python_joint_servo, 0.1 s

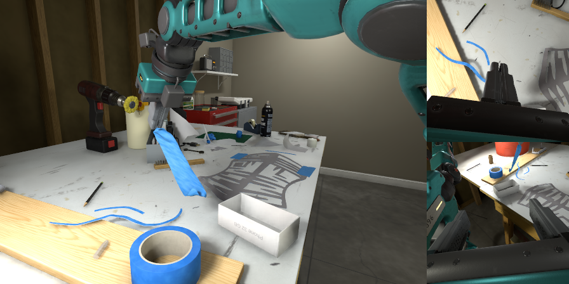R joints 56 29 -8 129 -66 84 -8, 288 -62 308, -8 95 -30, 99 11 8, 94. L joints 27 124 -29 90 -61 55 -1, 391 619 237, 58 18 -79, 27 -96 -2, 2. Torso joints 163. Camera -122 661 315, 92 -31 -24, -31 -95 2
right.servo_j([0.974, 0.509, -0.134, 2.256, -1.157, 1.463, -0.132])
right.gripper.move(0.094)
left.servo_j([0.469, 2.160, -0.511, 1.564, -1.067, 0.952, -0.010])
left.gripper.move(0.002)
torso.move(0.163)

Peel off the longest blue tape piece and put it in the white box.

left.servo_j([0.475, 2.188, -0.429, 1.531, -1.021, 1.062, -0.076])
left.gripper.move(0.000)
